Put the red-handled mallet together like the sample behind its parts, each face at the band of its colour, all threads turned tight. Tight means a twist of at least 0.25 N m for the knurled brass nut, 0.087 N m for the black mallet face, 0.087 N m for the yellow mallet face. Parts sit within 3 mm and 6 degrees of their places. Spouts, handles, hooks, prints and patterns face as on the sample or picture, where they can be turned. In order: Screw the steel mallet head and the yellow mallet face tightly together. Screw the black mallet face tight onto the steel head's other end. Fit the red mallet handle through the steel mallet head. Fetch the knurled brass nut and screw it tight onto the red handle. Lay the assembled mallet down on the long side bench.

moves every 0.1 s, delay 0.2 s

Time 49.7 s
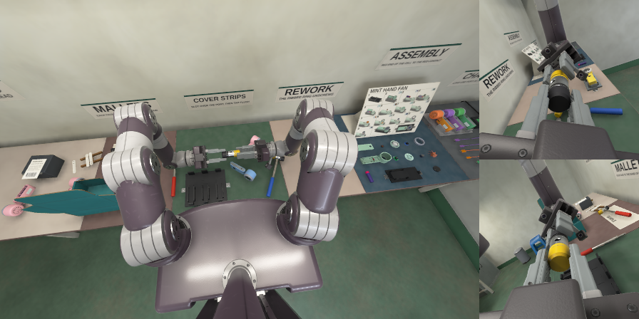C562 R496661345401500489490537592028e552594335 L484662342599500511510553416028e428593330

R500499498453500494500 L500499500548499506500
R500499498448499494500 L500499499553499506500
R500498498447500494500 L500499500553498506500
R500499498447500494500 L500500500553498506500
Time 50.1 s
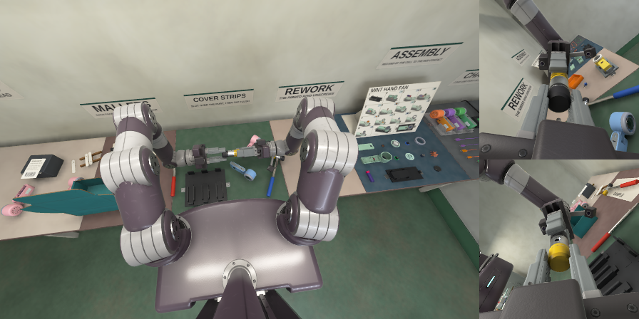C562 R496660345401501489495588548028e552593336 L485661342599499511504595469028e428593329

R500499498453500495500 L500500500547499506500
R500499498464500496500 L500500500536499505500
R500498498473500497500 L500500500527499504500
R500498498478500498500 L499500500522498503500
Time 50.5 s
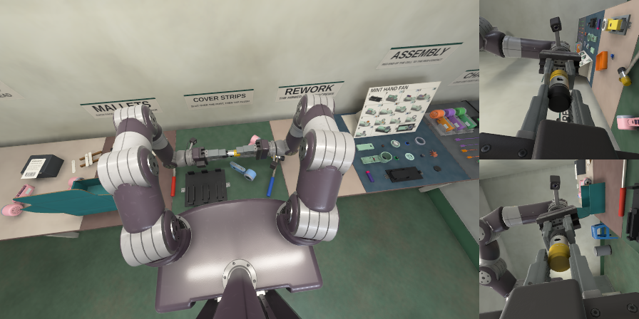C562 R496660345401501489502599488028e552592338 L485660342599499511498595530028e429593328

R500499498484500499500 L499501500515498503500
L500501499509499502500
hold
L500500499
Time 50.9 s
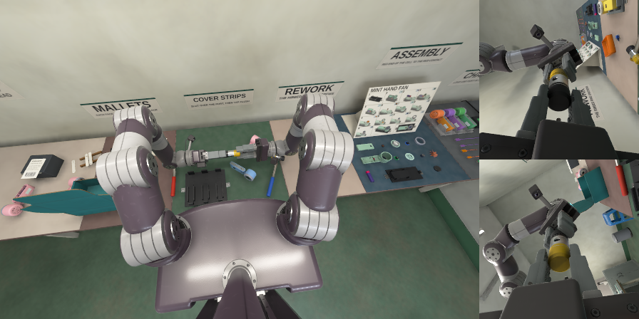C562 R496660345401501489504596472028e552593338 L484661343599499512496589545029e429593327

hold
L500499499500500500500
hold
hold
hold
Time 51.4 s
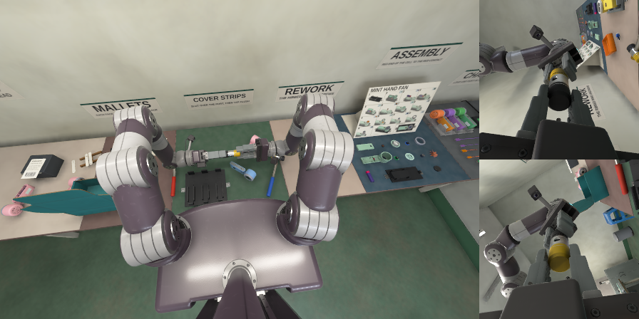C562 R496660345401501489504596471028e552592338 L485660343599498512496589545028e429593327

R500498498 L500500499501500500517
hold
hold
hold
R503499500 L496499498501500501500
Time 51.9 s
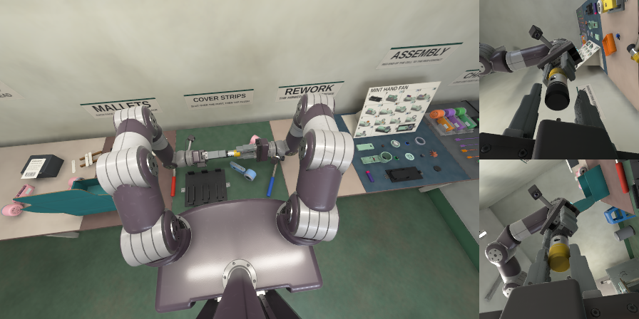C562 R496660344401500489504595470028e552592338 L485661343599498512496589545045e429593327

R509499501 L485500497502500502500
R514501503502501498500 L474501499497496502497
R516504508505504494500 L467501505488488502500
R513508511508507490500 L466502510480482502500
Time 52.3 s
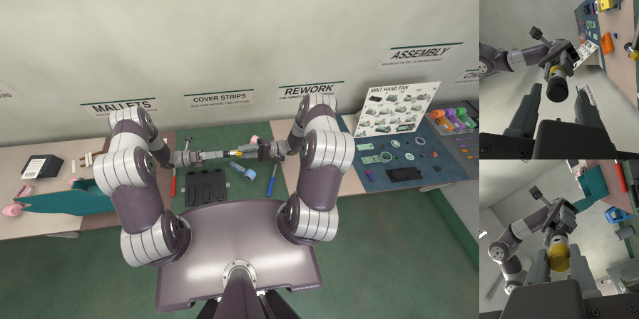C562 R499660345401502490504596471028e555592338 L478661342599500515493589544042e423593325

R504511512510509488500 L469504513475477501500
R497512512511509486500 L471507513472474500500
R495512511510508484500 L470510511471473498500
R497513509509507484500 L469512508471473496500
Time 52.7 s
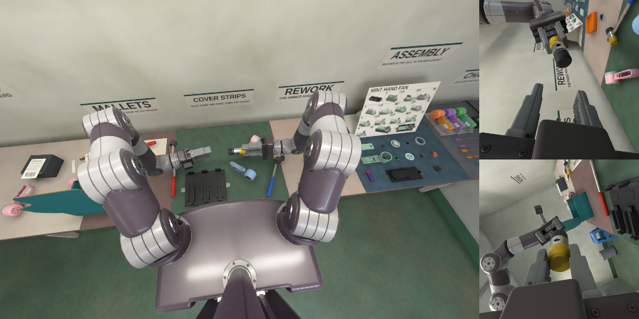C562 R502665351402519503519597483028e556587336 L465663348589512543483598506042e414587319

R498513507509505483500 L468515504470472495500
R499514504509504482500 L466518501470470493500
R500514501508502482500 L465521497470469491500
R501514500507501482500 L465524492469468490500
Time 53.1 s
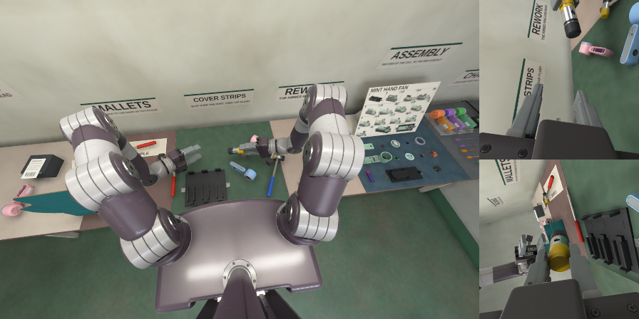C562 R501671355411543516542590493028e551579332 L450670351567531567499591458042e409583314

R501513499507500481500 L466527488468466489500
R502513497507498481500 L467529485469465487500
R503512496506497480500 L467531482470463486500
R503511495505496480500 L468533480471462486500
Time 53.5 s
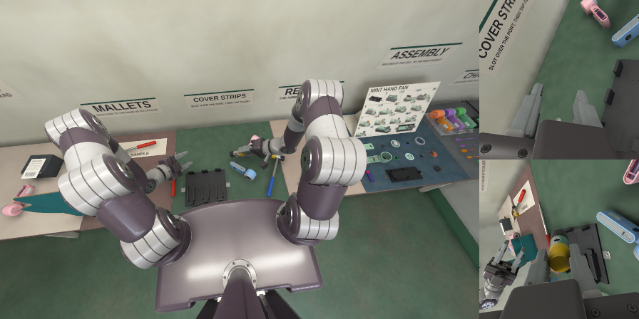C562 R501678355428567522569573503028e544573329 L433683345535559573549555432042e406581311

R503510495505495480500 L469534479473460486500
R503509496505494480500 L469535480475458487500
R503508497504493480500 L469535482477457488500
R504506499503492481500 L469533484481458489500
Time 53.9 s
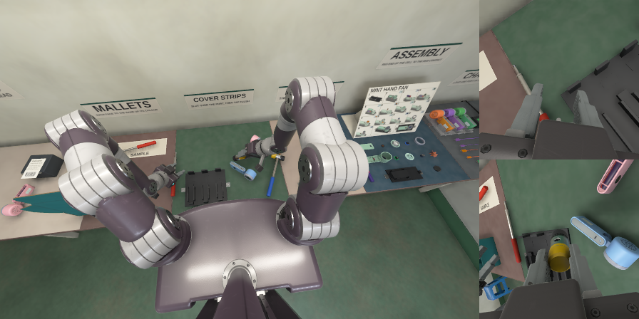C561 R502683353450584522587548514028e535568324 L420698337510580559591517462042e406583312

R503505500503493483500 L471530487485461490500
R502503500502495487500 L477523492489469493500
R501500499501497493500 L489511496494483497500
L498502499
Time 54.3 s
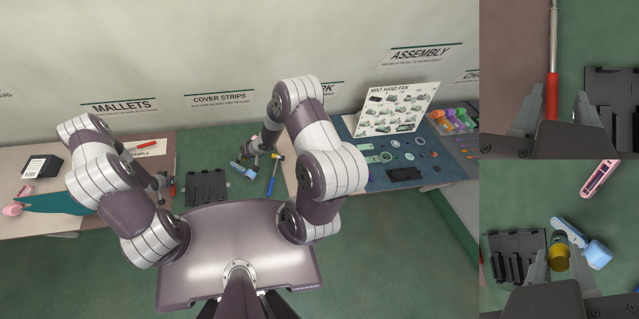C562 R503686353468592521593528523028e528566321 L409709332496590544600501507042e405589315

R502499499
hold
hold
hold
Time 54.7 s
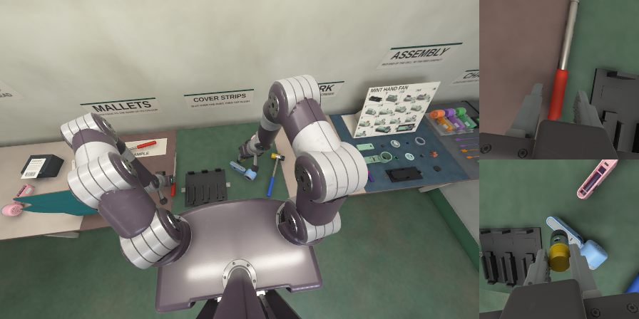C562 R503686353469593521594526524028e527566321 L408710332494591542599501512042e405589316

R501500499 L500500500
R501500499
hold
hold
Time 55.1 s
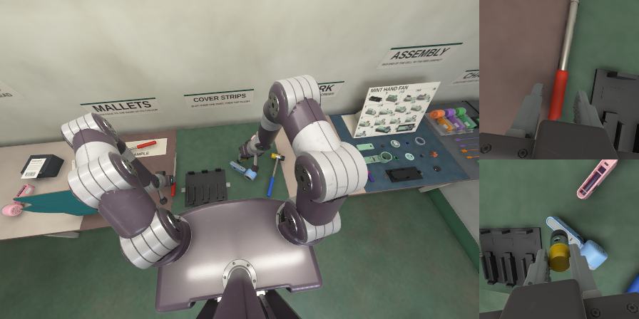C562 R503686353469593521594526523028e528567321 L408710332495591542599501511042e406589316

L501509502
L502519505499500500500
L502525508
L501525509
L500519506500501500500
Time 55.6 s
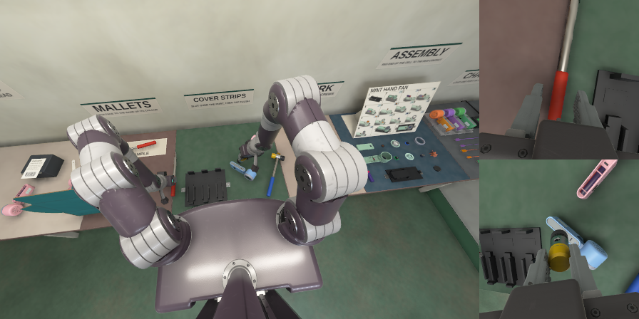C561 R503686353469593521594526523028e528567321 L409718335495591541599501511042e406596319

R501499499 L500511503
L501505502500500500500
L501503501
hold
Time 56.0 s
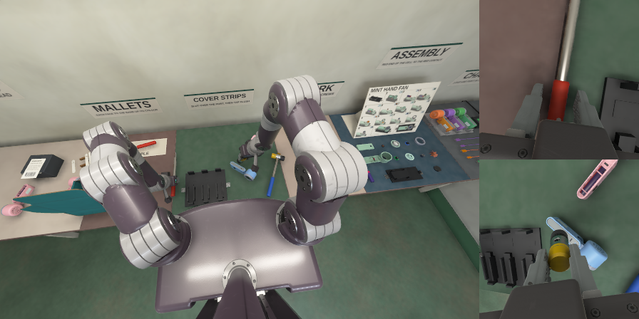C562 R503686353469593521594526523028e528567321 L409724337495591541599501511042e407602320

hold
L501499499500500500460
L501499499500500500460
L501499499500500500469
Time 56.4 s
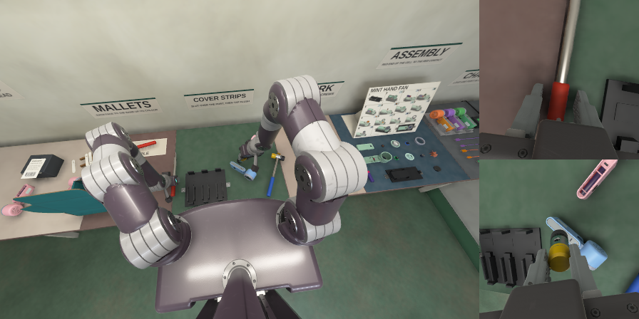C562 R503686353469593521594526523028e528567321 L408725337495591540599501511031e407603320

hold
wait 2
R500492499503497504500 L501487497
R500485500506493509500 L503474496501501500500
R501479500508491513500 L513465501503505500500
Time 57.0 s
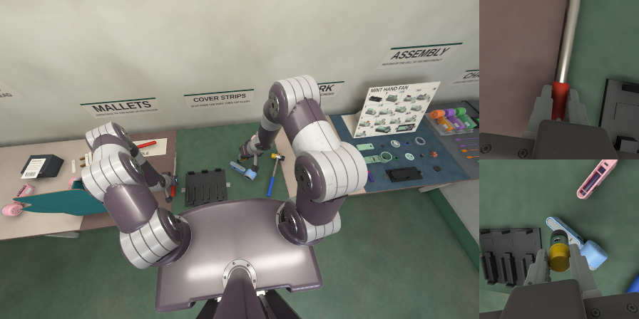C562 R503685353467592522593528525028e529566320 L409723337495591540599500511020e407601320

R502477500509490514500 L524462509506510500500
R502476501510490514500 L533464518509515499500
R502475501511490514500 L539468523511518498500
R502474501512491513500 L543469523514520497500
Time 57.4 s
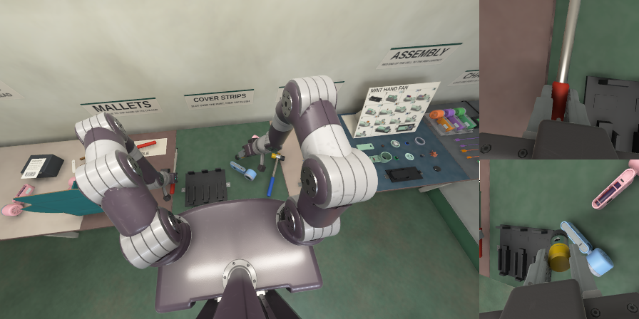C561 R503677354449582527583539541028e537564318 L415709339499589546600500501020e412588320

R502474501512492513500e518500492 L543469520516520495500e510490505
R503474499513493513500 L539470515518519492500
R503473499514493513500 L533473511520517490500
R503473498515494513500 L525478508521514487500
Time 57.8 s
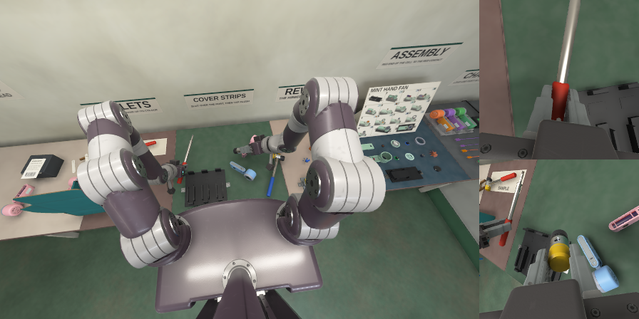C562 R504664354429562533566544560028e545563314 L434695349522575562595498470020e417583321

R504473498515495513500 L518482507521511486500
R504472497515495512500 L517483507521511485500
R504472495516495512500 L521484507521513486500
R505472493516496512500 L529484505519516487500
